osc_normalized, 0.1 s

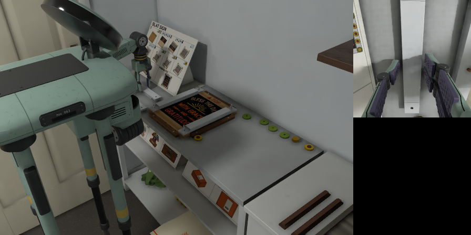R 547 416 35, 0 0 -100, -100 0 0, 45. Base. Camera -186 -972 848, 46 70 -55, 81 -58 -5

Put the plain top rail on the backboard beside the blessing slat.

[0.001, 0.002, -0.016, 0.000, 0.000, 0.000, 0.24, 0.000, 0.000, 0.000]
